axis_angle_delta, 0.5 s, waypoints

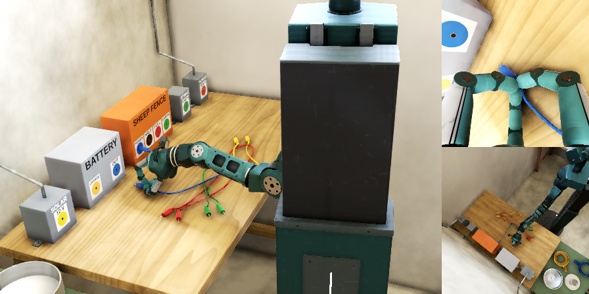R 280 586 9, 8 62 -78, -9 -78 -63, 1, tips 0 -5 133, 10 6 138, -9 5 138. Base. Camera -1147 -44 983, 84 23 -49, 22 -97 -6

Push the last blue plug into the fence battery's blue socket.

position: 0.0 0.0 0.1; gripper: 1.1; thumb: 0.0 -1.0 0.3; index: 0.3 0.2 -0.1; middle: -0.3 0.2 -0.1
